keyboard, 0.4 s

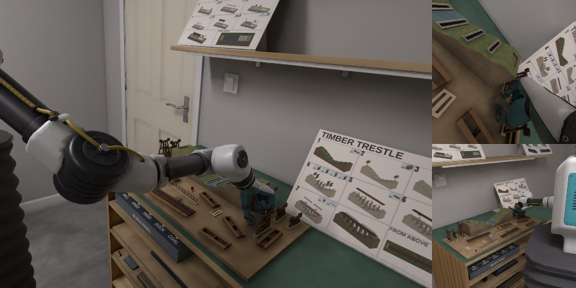R 154 428 632, 16 97 -16, 72 0 69, 17, tips 15 25 125, 16 70 126, 6 43 75, -10 40 66, -22 38 59. Base. Camera 462, 3 32 95, 100 -9 0

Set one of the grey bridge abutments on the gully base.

> x9 thumb 0 6 0 index 0 -6 0
